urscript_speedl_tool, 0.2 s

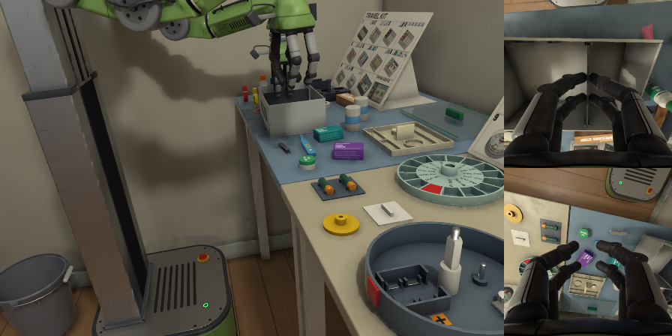R 71 150 749, 0 100 1, -37 0 93, 24, tips 18 -20 147, 18 20 147, -18 20 147, -18 -19 146. L 69 264 1128, -1 100 0, -8 0 100, 1, tips 18 8 146, 18 -9 147, -18 -9 147, -18 9 146. Base. Camera 1147, -4 41 91, 99 11 0

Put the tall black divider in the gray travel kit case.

speedl(in_tool([0.000, 0.000, 0.000, 0.00, 0.00, 0.00]), a=5) # right
rq_move(205) # right
set_thumb([0.000, 0.000, 0.000]) # right
set_index([0.000, 0.000, 0.000]) # right
set_middle([0.000, 0.000, 0.000]) # right
set_ring([0.000, 0.000, 0.000]) # right
speedl(in_tool([0.002, -0.001, 0.004, 0.00, 0.00, 0.00]), a=5) # left
rq_move(244) # left
set_thumb([0.000, 0.016, -0.004]) # left
set_index([0.000, -0.009, -0.003]) # left
set_middle([0.000, -0.009, -0.003]) # left
set_ring([0.000, 0.008, -0.004]) # left
set_base([0.000, 0.000, 0.00])
